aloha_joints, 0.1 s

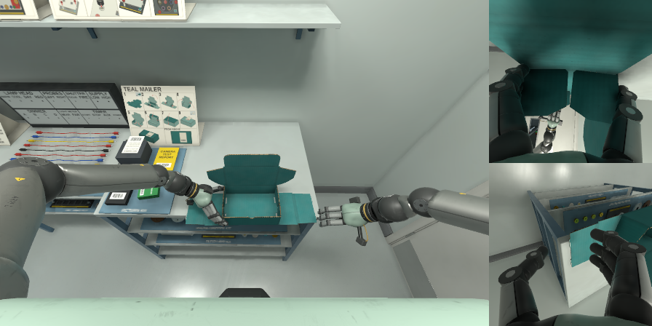R joints 62 76 -105 105 -28 2 22, 419 -326 915, 20 43 -88, -4 90 43, 65, tips 0 -45 145, 23 38 147, 0 38 147, -23 38 147. L joints 67 37 -117 79 -17 25 -47, 494 81 882, -5 -71 -70, 100 -5 -1, 126, tips 0 80 142, 23 -68 147, 0 -79 144, -23 -84 140. Torso joints 920. Base. Head 0 52. Camera 128 -1 1639, 61 0 -79, 0 -100 0
[1.173, 0.649, -2.044, 1.378, -0.299, 0.438, -0.816, 1.00, 0.000, 0.080, 0.142, 0.023, -0.068, 0.147, 0.000, -0.079, 0.144, -0.023, -0.084, 0.140, 1.077, 1.325, -1.837, 1.841, -0.492, 0.040, 0.376, 0.51, 0.000, -0.045, 0.145, 0.023, 0.038, 0.147, 0.000, 0.038, 0.147, -0.023, 0.038, 0.147, 0.920, 0.000, 0.000, 0.000, 0.001, 0.908]

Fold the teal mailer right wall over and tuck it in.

[1.170, 0.646, -2.045, 1.372, -0.298, 0.435, -0.816, 1.00, 0.000, 0.070, 0.146, 0.023, -0.063, 0.149, 0.000, -0.067, 0.149, -0.023, -0.079, 0.142, 0.915, 1.270, -1.858, 1.577, -0.248, 0.389, 0.318, 0.41, 0.000, -0.031, 0.143, 0.023, 0.029, 0.146, 0.000, 0.029, 0.146, -0.023, 0.028, 0.146, 0.919, 0.000, 0.000, -0.001, 0.000, 0.908]
